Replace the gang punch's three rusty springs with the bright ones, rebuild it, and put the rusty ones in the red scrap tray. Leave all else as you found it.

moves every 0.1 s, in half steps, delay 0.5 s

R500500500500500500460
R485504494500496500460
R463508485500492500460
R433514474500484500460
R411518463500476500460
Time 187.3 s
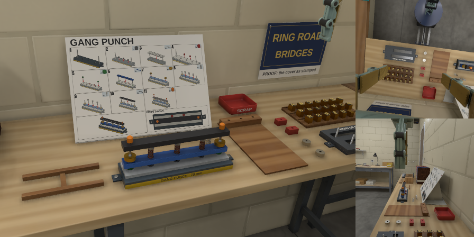C528 R620553476500600500406500466176e639417372

R396522457500470500460
R392522456500470500460
R394522458500468502460
R396522455498466502460
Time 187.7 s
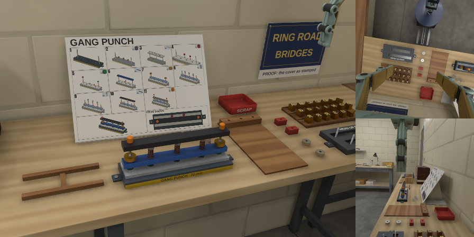C528 R614555474500600500407500462142e638417372

R394522458498464502460
R394522458498462502469
R394524458498462502500
R396524457499462504500
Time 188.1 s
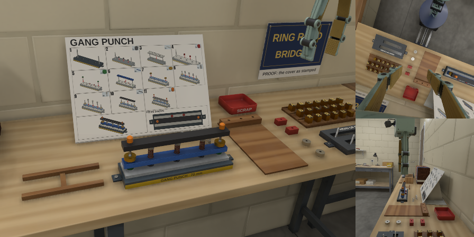C528 R593559465501600500418501443084e628416368

R394524458499460504500
R394522458498460502500
R392522458500460502500
R394524458501462504500
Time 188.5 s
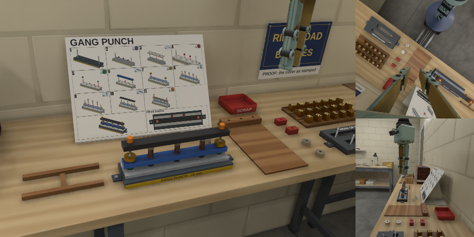C528 R571564456502600500436501423031e616418366

R396524455499462504500
R394522456499462504500
R392524458498462502500
R394522458498462502500
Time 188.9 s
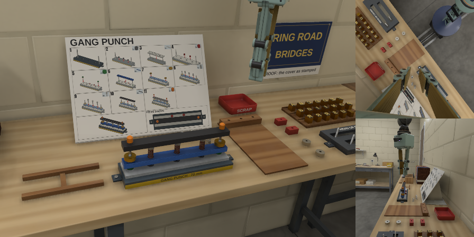C528 R549569446502600500460501408031e604420363

R396524457499464504500
R396524457501466504500
R395524460501468504500
R394526458499468504500
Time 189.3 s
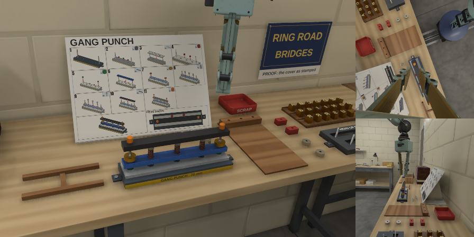C528 R526574437501600500488500401031e591425361

R399530459499472504500
R403534460501474504500
R416538467501482504500
R435542476
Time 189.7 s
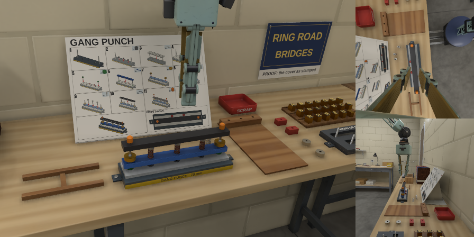C528 R505579427502600500514500401031e578431358

R459538486501498504500
R479530493
R494518499
hold
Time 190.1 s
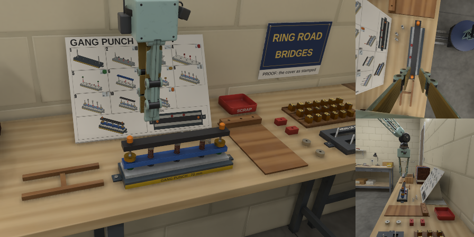C528 R483585418502600500534500406031e564440356

hold
hold
hold
R500502500
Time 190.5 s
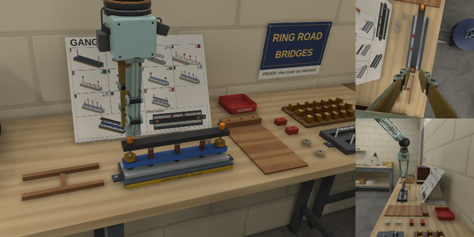C528 R476592415501600500536500407031e556446355

R498506502
R497510507
R495512509
R495512509
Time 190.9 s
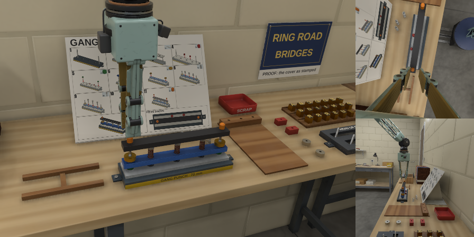C528 R476593415500600500536500407031e556446355

R495520507
R499528504
R500530502
R500524500
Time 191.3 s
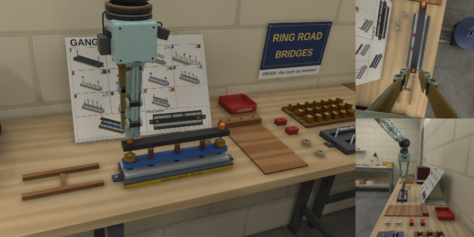C528 R475594416500600500536500407031e556447356

R500512500500500500500
R500504500
hold
R500500500500500500468
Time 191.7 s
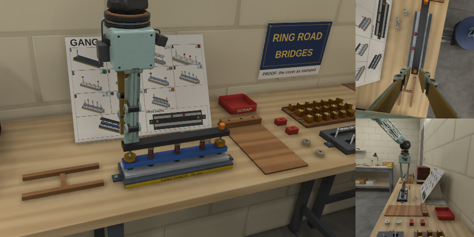C528 R475599417500600500536500407031e554450357

hold
hold
hold
hold
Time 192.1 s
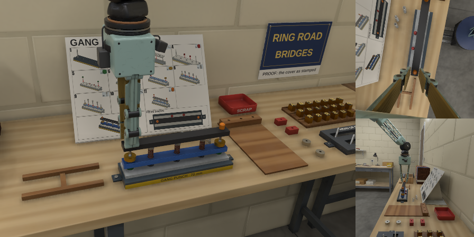C528 R475601417500600500536500407031e553452358

hold
hold
hold
R498492500
R498484500
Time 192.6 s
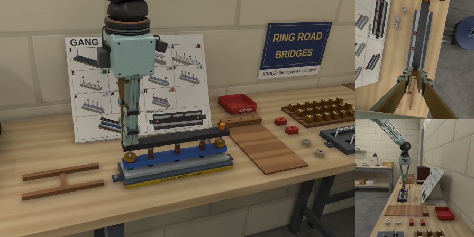C528 R475601417500600500536500407013e553452358

R500476500
R500472500
R500482500
R504484501
R523474507
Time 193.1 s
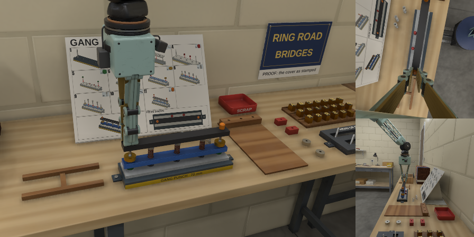C528 R475601417501600500536500407013e553452358

R545466515
R575470527
R594480534
R605492536
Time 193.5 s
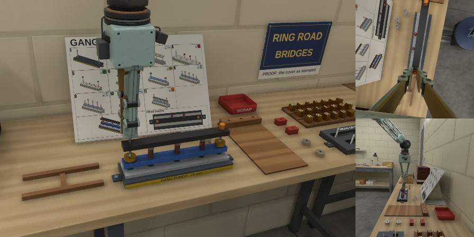C528 R475596417500600500536500407013e555449357

R605496536
R603500537
R605502536
R605502536
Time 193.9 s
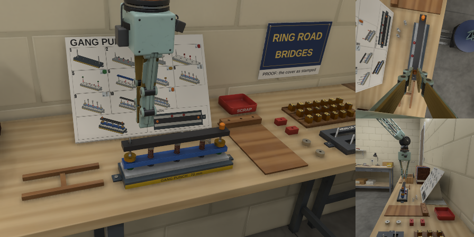C528 R486591421500600501536501407013e561443358

R605502538
R605504538
R605506536
R603514535500502498500
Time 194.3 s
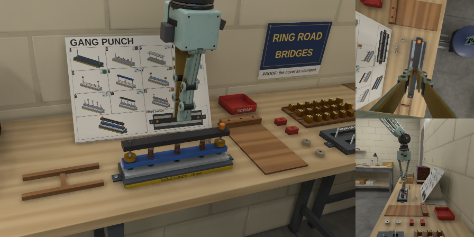C528 R508590430499600500536500407013e574436362

R599528535
R590548533
R577566528501500496500
R560582521
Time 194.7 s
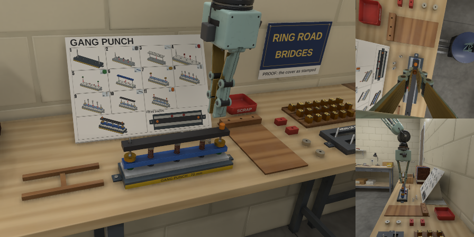C528 R530591438499600500536500407013e586431366

R541588516
R524582508
R509566503
R502544500
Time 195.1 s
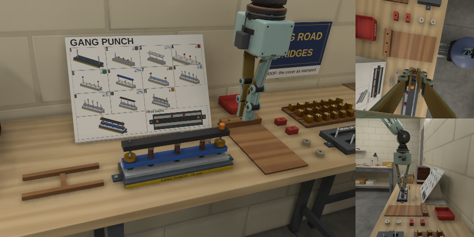C528 R550598445499600499535500406013e596431373

R500528500
R500514500
R500504500
hold
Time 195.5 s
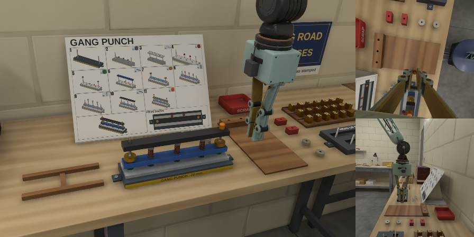C528 R558615448500600499535499406013e597439383

hold
hold
R500514500
R500526500
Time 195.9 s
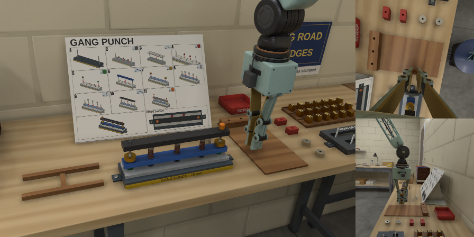C528 R558621448500600500535500406013e595443386

R500528500
R500518498500500500519
R500510500
hold
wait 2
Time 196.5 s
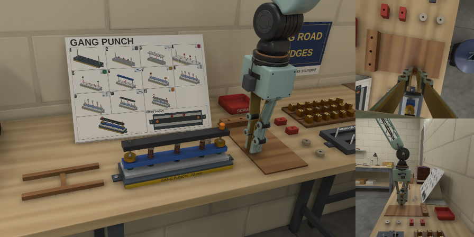C528 R558624448500600500535500406013e594444387

hold
hold
hold
R500476500
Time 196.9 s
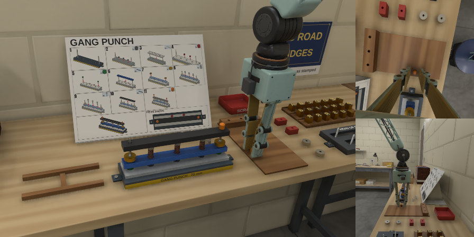C528 R558625448500600500535500406032e594446388

R500446498
R493416497
R483406495
R462406488
R440412479
R421430476
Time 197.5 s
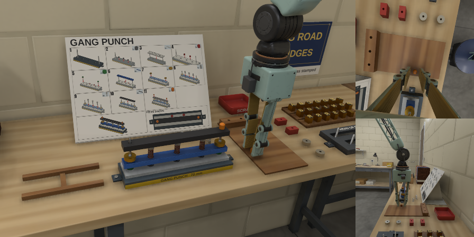C528 R558622448500600500535500406032e594445387

R415450473
R419468474
R434484478
R457500484
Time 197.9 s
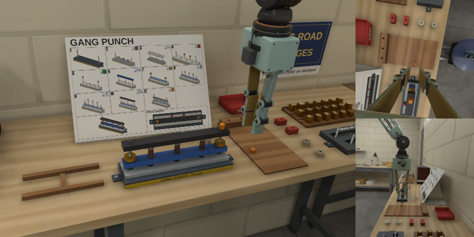C528 R553603446500600501535501406032e597434378

R476512492
R490510498
hold
hold
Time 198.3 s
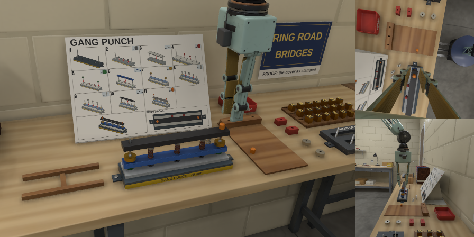C528 R536593440501600500535500406032e591431369

R502500500500500502500
hold
hold
R500516500
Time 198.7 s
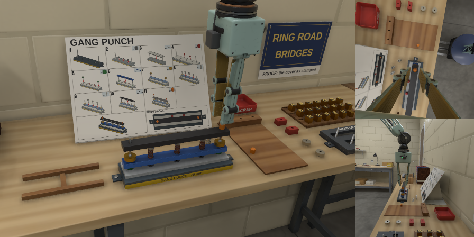C528 R532594439501600500535500406032e587433369

R502530500
R502534500
R502524500
R500512500
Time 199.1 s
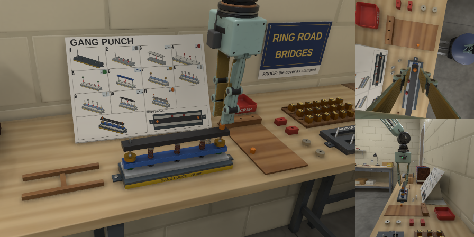C528 R532594439500600500535500406032e587432369

R500504500
hold
R500500498500500500468
hold
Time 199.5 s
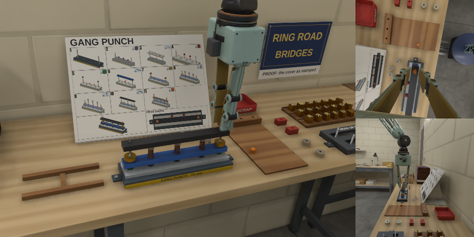C528 R532600439500600500535500406032e586435370

hold
hold
hold
hold
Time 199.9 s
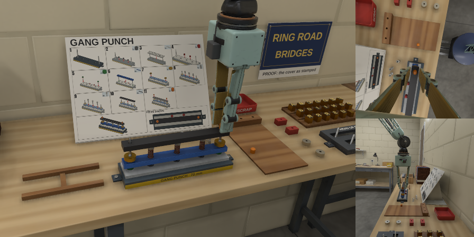C528 R532601439500600500535500406032e586435371

hold
hold
R502492500
R502484500
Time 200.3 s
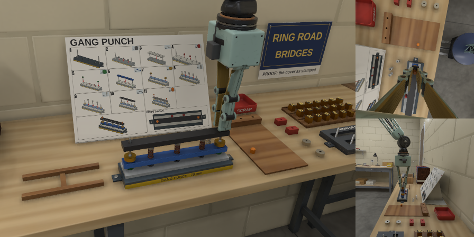C528 R532601438500600500535500406013e585435371

R502476500
R500468500
R500478500
R503488504
R517486520
R534490537
R553506556
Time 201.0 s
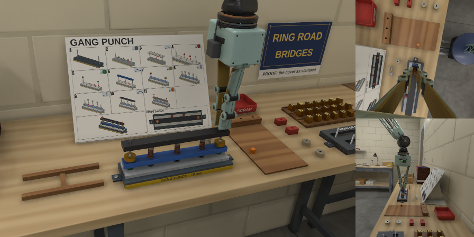C528 R532599438500600500535500406013e586434370

R565522567
R565542569
R558556562
R544570548
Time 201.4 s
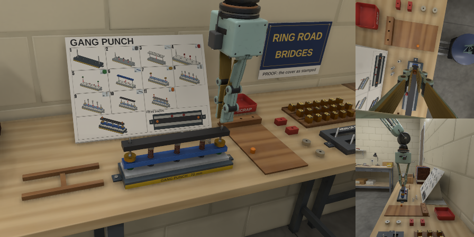C528 R534595440500600500535500406013e588433369

R531578532
R517572518
R509558509504502499500
R504542501
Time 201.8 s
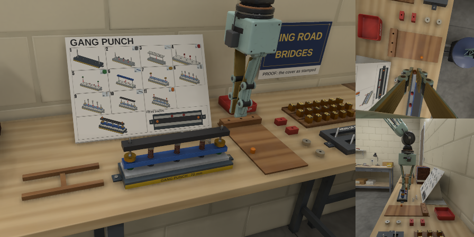C528 R546599453500600498535499406013e594437379

R500526500
R500512500
R500504500
hold
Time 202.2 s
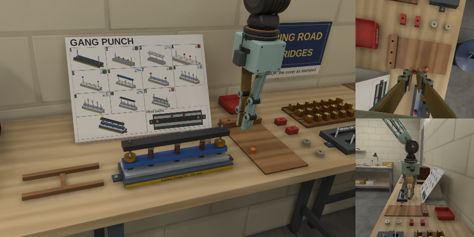C528 R553614461500600499535499406013e595446389

hold
R500512500
R500524500
R498528500
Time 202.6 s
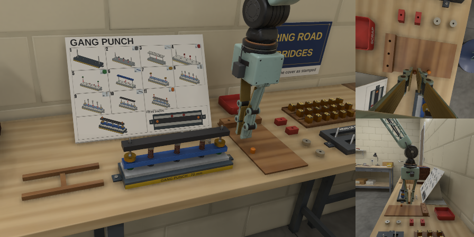C528 R553620461500600500534500406013e594449391

R500520500500500500519
R500508500
hold
hold
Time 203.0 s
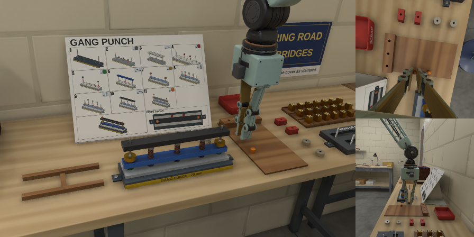C528 R553621461500600500534500406013e593450392

hold
hold
hold
hold
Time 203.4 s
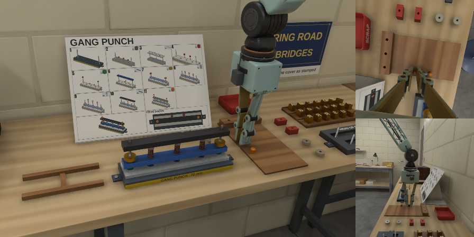C528 R553625461500600500534499406017e592452393

R500472500
R498442500500500500516
R495414497
R489410492
R473406484
R457408472
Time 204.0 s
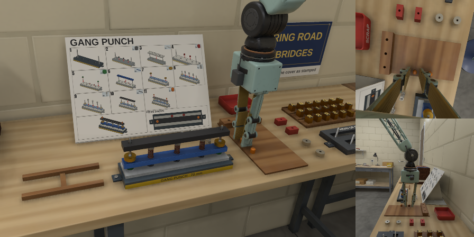C528 R553625461500600500534500406032e592452393

R437426459
R423446449
R410468443
R406484440
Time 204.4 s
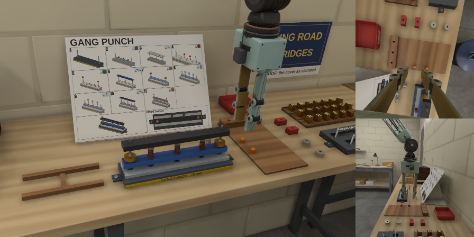C528 R552607460500600500534500406048e595443387

R405498438
R408508439
R410512441
R415514446
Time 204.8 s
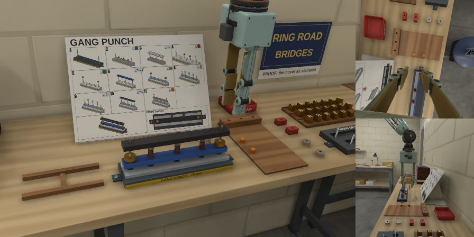C528 R538593451500600500534500406048e592435376

R428518454
R446522466
R468524479
R484520488
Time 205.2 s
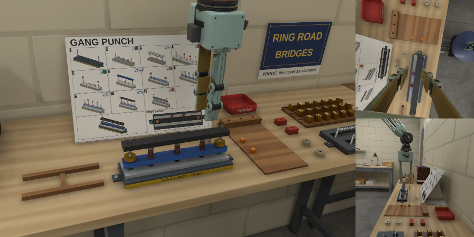C528 R519592438501600500534500406048e581436368

R495512497
R498506500500500502500
hold
hold
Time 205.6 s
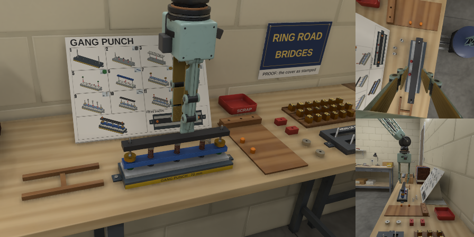C528 R505596429501600500534500406048e572439364

R502516500
R500530500
R500534500
R500524500
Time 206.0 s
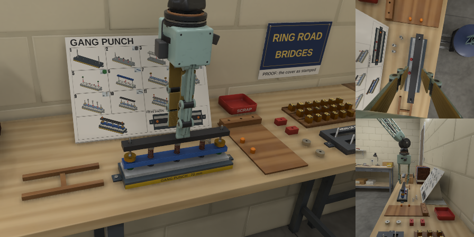C528 R503598428501600500534500406048e570441364

R500512500
hold
R500500500
R500498500500500500460
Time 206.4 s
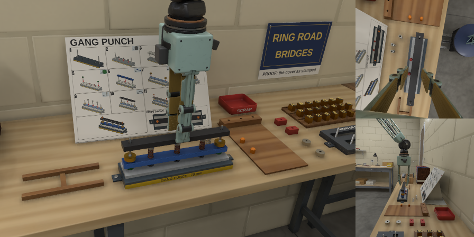C528 R503602428500600500534500406048e569442365

R500500500500500500460
R500500500500500500460
R500500500500500500460
R500500500500500500470
hold
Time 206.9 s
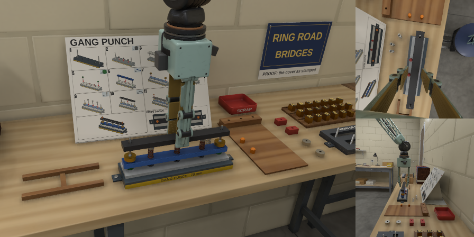C528 R504605428500600500534500406048e568444366

hold
hold
R500490500
R500480500
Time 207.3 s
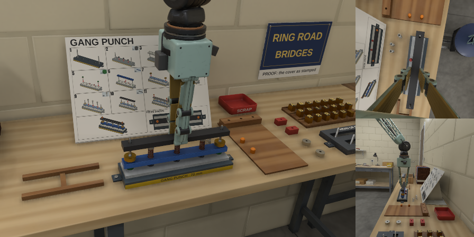C528 R504605428500600500534500406027e568444366

R500472500
R500470500
R500468500
R500468500
R500480500
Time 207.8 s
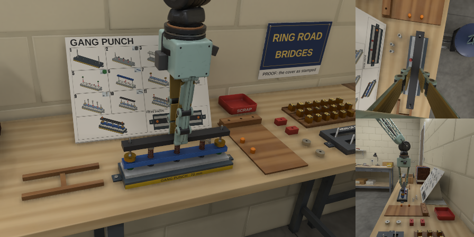C528 R504604428500600500534500406027e568443365

hold
hold
R500488500
R496474501
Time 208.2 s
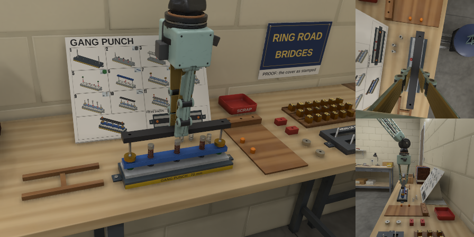C528 R504598428500600500534500406027e570440364

R475466496500496500500
R450472490500492500500
R420484482500490500500
R400496479500488500500
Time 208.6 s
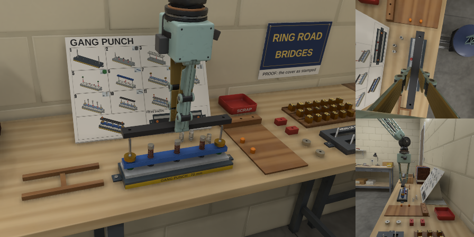C528 R504596428500600500534500406027e571439363

R391506478500484502500
R391512478500484502500
R393512478501484504500
R391514478503484504500
